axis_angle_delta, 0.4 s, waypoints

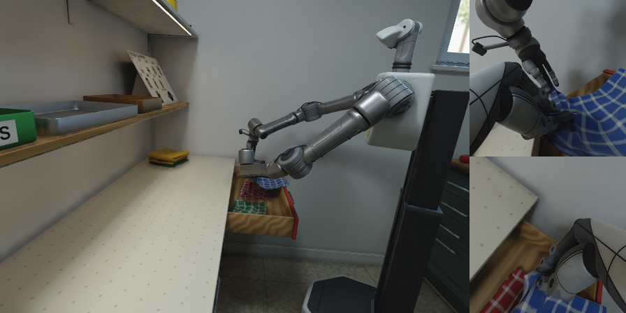R 774 -229 872, -5 17 -98, 42 -89 -17, 0, tips 16 36 134, 25 51 135, 7 53 136, -12 52 131. L 696 -74 873, 18 -53 -83, -33 76 -56, 0, tips 17 -40 135, 26 -52 135, 7 -53 137, -11 -51 131. Base. Camera 141 1264 1313, 43 -87 -26, -89 -46 7

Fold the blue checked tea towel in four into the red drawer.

right position: 0.2 0.1 -0.2; rotation: 0.50 -0.85 -0.14 0.8; thumb: 0.1 1.2 -0.4; index: -0.2 -0.6 -0.3; middle: -0.1 -0.6 -0.2; ring: 0.0 0.0 0.0
left position: 0.2 0.1 -0.1; rotation: 0.06 -1.00 -0.02 0.4; gripper: 0.0; thumb: 0.3 -2.3 -0.9; index: -0.5 1.2 -0.5; middle: -0.1 0.9 -0.5; ring: 0.0 0.0 0.0
base: 0.0 0.0 0.0
